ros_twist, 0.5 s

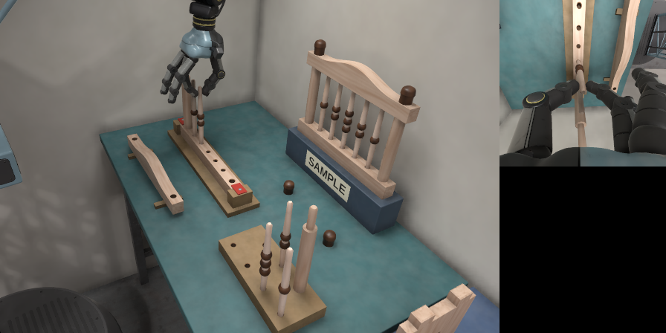R 680 23 242, -9 1 -100, -99 13 9, 9, tips 0 -18 174, 30 94 176, 0 15 178, -30 95 176. Base. Camera 145 -923 758, 49 64 -59, 81 -59 4

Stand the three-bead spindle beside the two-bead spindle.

twist: {linear: {x: -0.002, y: -0.008, z: 0.046}, angular: {x: 0.00, y: 0.00, z: 0.00}}
gripper: {position: 0.038}
thumb: {thumb_x: 0.000, thumb_y: -0.028, thumb_z: 0.004}
index: {index_x: 0.000, index_y: 0.053, index_z: -0.031}
middle: {middle_x: 0.000, middle_y: 0.033, middle_z: 0.001}
ring: {ring_x: 0.000, ring_y: 0.051, ring_z: -0.032}
cmd_vel: {linear: {x: 0.000, y: 0.000}, angular: {z: 0.000}}
